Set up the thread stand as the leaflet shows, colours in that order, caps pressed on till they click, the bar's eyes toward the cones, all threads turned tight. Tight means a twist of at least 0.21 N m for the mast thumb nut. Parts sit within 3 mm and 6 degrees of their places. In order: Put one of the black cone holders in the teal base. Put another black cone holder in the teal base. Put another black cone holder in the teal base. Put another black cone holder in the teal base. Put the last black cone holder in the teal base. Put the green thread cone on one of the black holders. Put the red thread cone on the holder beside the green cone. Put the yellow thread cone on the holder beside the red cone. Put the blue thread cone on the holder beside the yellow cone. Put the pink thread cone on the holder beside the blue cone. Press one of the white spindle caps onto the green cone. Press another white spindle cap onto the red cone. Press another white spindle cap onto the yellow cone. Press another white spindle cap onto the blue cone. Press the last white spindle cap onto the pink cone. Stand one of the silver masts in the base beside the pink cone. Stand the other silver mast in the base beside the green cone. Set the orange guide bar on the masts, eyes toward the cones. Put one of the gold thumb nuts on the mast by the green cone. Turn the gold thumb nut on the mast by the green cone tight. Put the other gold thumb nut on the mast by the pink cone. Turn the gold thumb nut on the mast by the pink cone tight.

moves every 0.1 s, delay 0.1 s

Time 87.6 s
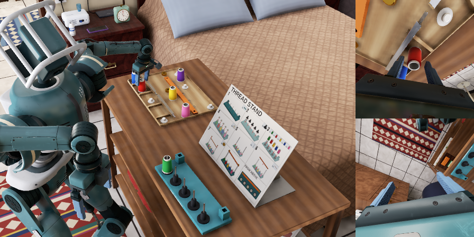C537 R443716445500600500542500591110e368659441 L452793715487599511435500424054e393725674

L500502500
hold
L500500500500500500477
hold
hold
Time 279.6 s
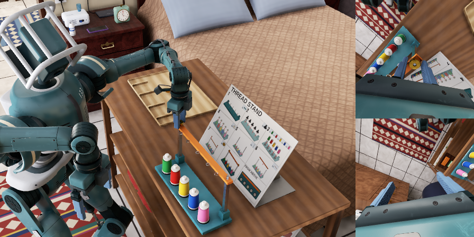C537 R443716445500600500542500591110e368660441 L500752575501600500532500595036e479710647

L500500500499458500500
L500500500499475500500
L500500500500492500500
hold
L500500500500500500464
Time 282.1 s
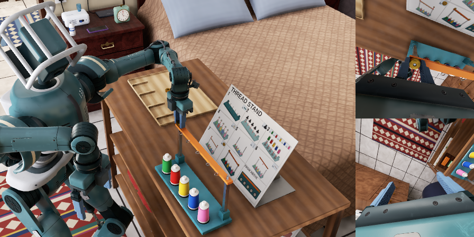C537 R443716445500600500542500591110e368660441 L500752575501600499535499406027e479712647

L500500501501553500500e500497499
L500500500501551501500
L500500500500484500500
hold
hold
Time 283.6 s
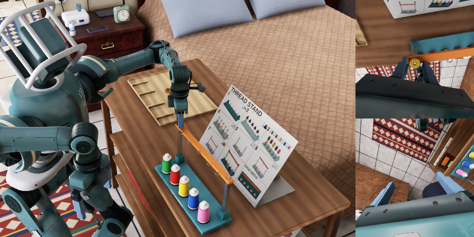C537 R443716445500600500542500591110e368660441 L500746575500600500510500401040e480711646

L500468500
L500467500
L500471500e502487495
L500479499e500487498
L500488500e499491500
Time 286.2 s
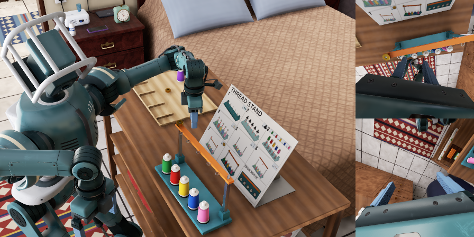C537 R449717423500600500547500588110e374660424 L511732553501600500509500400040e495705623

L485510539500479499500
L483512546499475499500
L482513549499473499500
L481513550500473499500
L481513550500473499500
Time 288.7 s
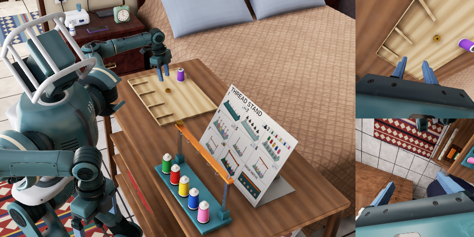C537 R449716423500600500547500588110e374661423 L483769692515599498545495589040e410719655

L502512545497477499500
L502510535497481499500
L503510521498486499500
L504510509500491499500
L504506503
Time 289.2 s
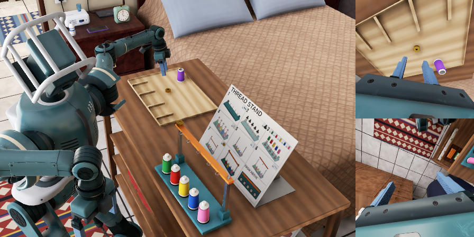C537 R449716423500600500547500588110e374661423 L483776711517599498510500600040e421721657

L502501500500499500500
hold
hold
L500500500
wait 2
L500509500
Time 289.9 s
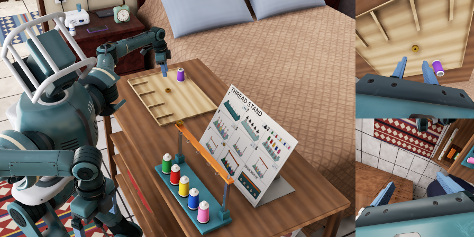C537 R449716423500600500547500588110e374661423 L484776711517598499508500600040e422721657

L500520500
L502533501500500499500
L505542500
L506541499
L506535499
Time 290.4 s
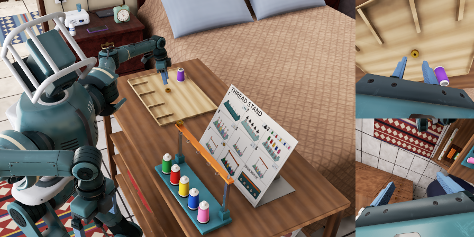C537 R449716423500600500547500588110e374661423 L485792711518598499507500600040e425729656

L504525500
L502515500
L501507500
hold
hold
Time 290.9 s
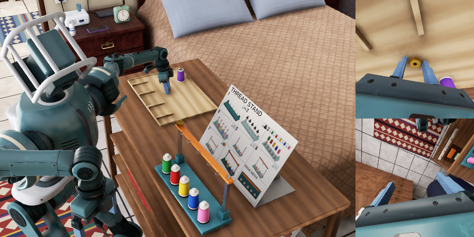C537 R449716423500600500547500588110e374661423 L487802711518598499507500600040e428733656

L500499500500500500460
hold
L500500500
hold
hold
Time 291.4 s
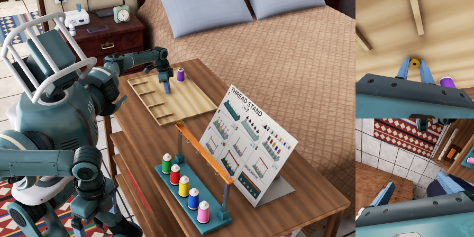C537 R449716423500600500547500588110e374661423 L487802711518598499507500600027e428733656

hold
L500493500
L500483500
L500469497
L502459492
L505459481500501500500
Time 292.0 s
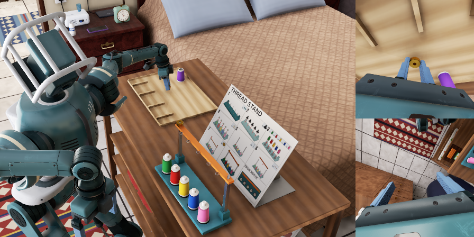C537 R449716423500600500547500588110e374661423 L487792710518598499507500600027e424727657

L509464469
L511474459500501500500
L512483452
L513487448499501500500
L514488448
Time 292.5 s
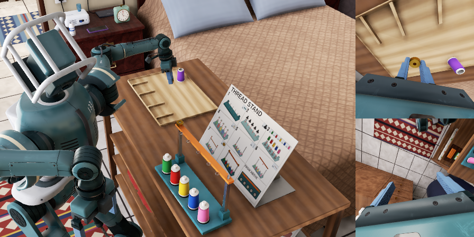C537 R449716423500600500547500588110e374661423 L493776686518598499509499600027e414722656

L514489448499501500500
L514489448499502500500
L514488448e504500501
L514488448e509500502
L514488449500501500500e512498503
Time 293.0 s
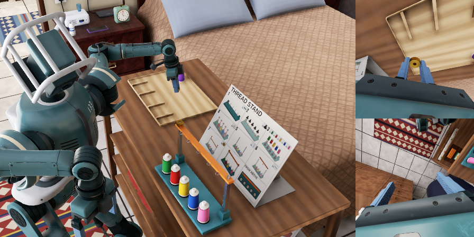C537 R449716423500600500547500588110e374661423 L499770661518598499511499599027e415720656

L513488449500502500500e517498503
L514487448
L514488448499501500500
L513489448499501500500
L513488449499501500500e534498501
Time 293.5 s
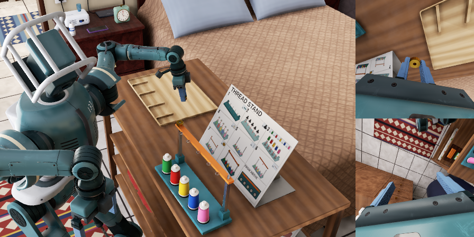C537 R449716423500600500547500588110e374660423 L506763632517598498513499599027e428717658

L513487449499502500500e541499498
L514487449
L514488449
L513488448500501500500
L513488448
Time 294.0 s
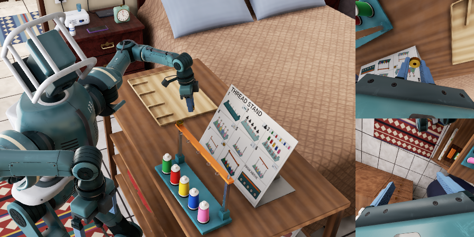C537 R449716423500600500547500588110e374661423 L514756603517598497516500599027e453715655

L513488449500501500500
L514487449
L514487449499502499500
L513488449
L513488448500501500500e542490464
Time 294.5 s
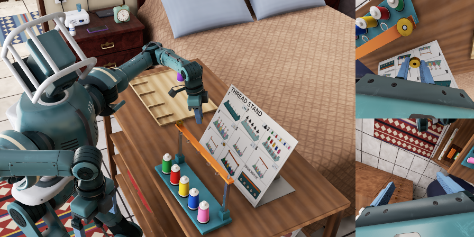C537 R449716423500600500547500588110e374661423 L521749575517598497518500598027e480712640

L514487448500501500500
L513487449
L512488449499501500500
L513488448499502500500
L513487448
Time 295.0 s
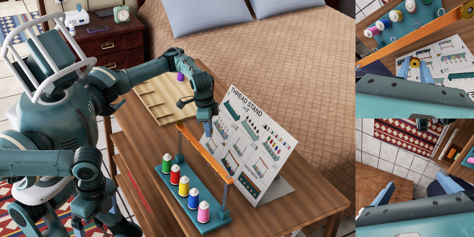C537 R449716423500600500547500588110e374660423 L528742546517599497520500598027e499706616

L513487449500501499500e518488452
L513488449500501499500e514487450
L513488449499502499500e510488450
L513488450
L512489454500501500500
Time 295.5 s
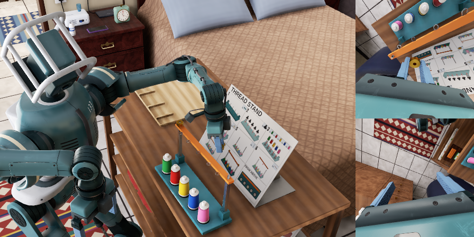C537 R449717423500600500547500588110e374660423 L535735518517599496522500597027e507700587

L510496464500501500500
L507504475
L505511487
L502514495
L501509498
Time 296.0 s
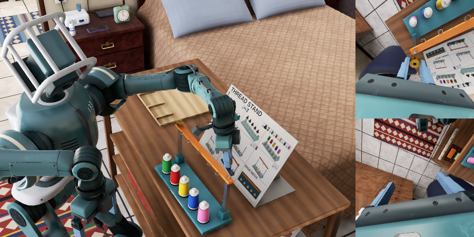C537 R449716423500600500547500588110e374660423 L539736503517599496523500597027e507701575

L500503500
hold
hold
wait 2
L501502501
L501505501
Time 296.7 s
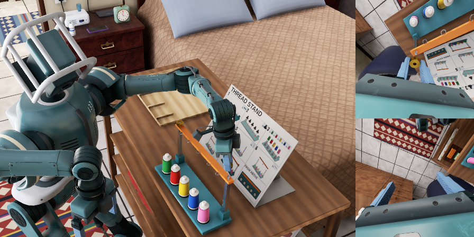C537 R449716423500600500547500588110e374661423 L539738503517599496523500597027e507701575

L501506501499500500500
L501505501499500501500
L501504501
L501504500
L501504501
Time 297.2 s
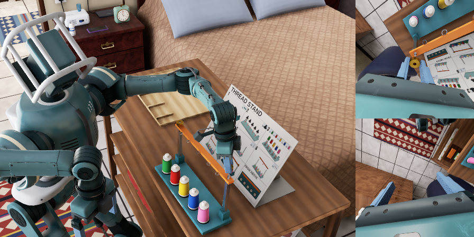C537 R449716423500600500547500588110e374661423 L540741503516599495523501597027e507703576

L500505501
L500505500
L500505500
L500506500
L500506500
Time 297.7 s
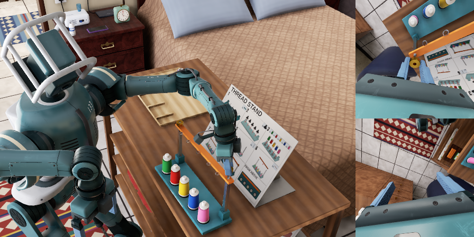C537 R449716423500600500547500588110e374661423 L540744503516599495523501597027e508704576

L500505500499500500500
L500505500
L500505500
L500506500
L500506500
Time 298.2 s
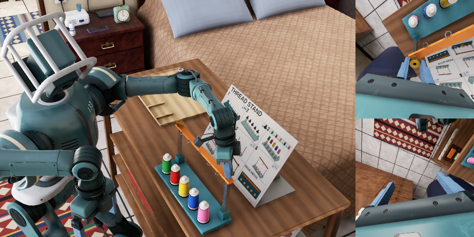C537 R449716423500600500547500588110e374661423 L540748503516599494523502597027e508706577

L500506500
L500505500
L500505500e500500501
L500505500e500499501
L500506501
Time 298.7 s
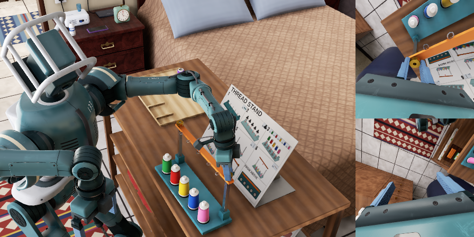C537 R449716423500600500547500588110e374660423 L540749503516599494523502597027e508707577

L500500501
hold
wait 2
L500500500
hold
L500500501501500500511
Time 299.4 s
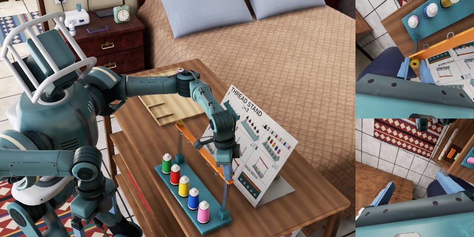C537 R449716423500600500547500588110e374660423 L540749503516599494523502597027e508707578

hold
hold
hold
L499500500501500503500
L499501500502501508500
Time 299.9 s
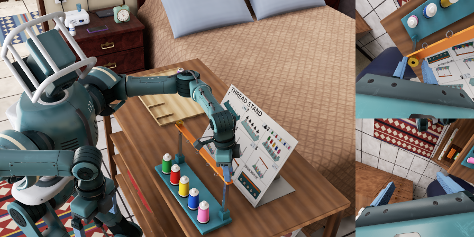C537 R449716423500600500547500588110e374660423 L540749504514599495523501597038e508706577

L499501499502501510500
L499501499503500511500
L499501500502490509500
L499500500501473504500
L500500501501459501500
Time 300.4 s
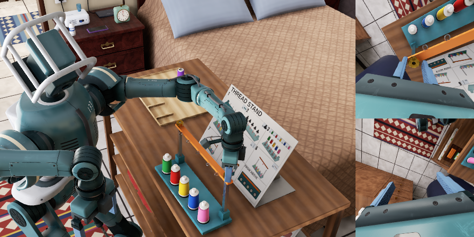C537 R449716423500600500547500588110e374660423 L539750503498600499505501600038e507707571

L500500500501451501500
L501500500501448500500e500498500
L500500500501447500500
L500500500501447500500
L500500500501447500500e500499501
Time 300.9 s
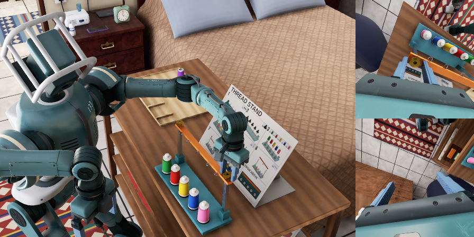C537 R449716423500600500547500588110e374660423 L539750503498600499414499551038e507708571

L500500500501449500500
L500500500500453500500
L500500500500466501500
L500500500500485501500
L500500499500497500500
